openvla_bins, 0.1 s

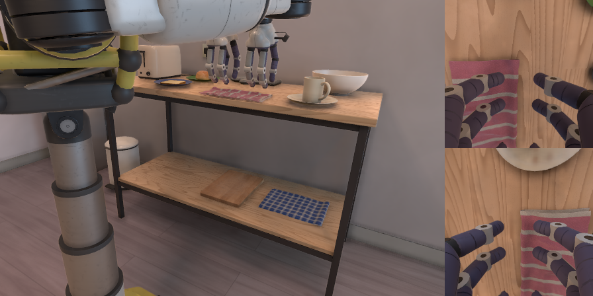R 177 -307 1275, 8 85 52, -49 49 -72, 56, tips 30 -41 235, 29 41 234, -29 41 235, -29 -41 234. L 12 -343 1362, 8 85 52, 49 -49 73, 55, tips 29 40 235, 29 -40 234, -29 -41 235, -29 41 235. Camera 1140, 3 -93 -36

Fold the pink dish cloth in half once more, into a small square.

128 128 120 128 128 128 71 128 128 128 128 128 128 128 128 128 128 128 128 128 128 127 127 134 132 70 128 128 128 128 128 128 128 128 128 128 128 128
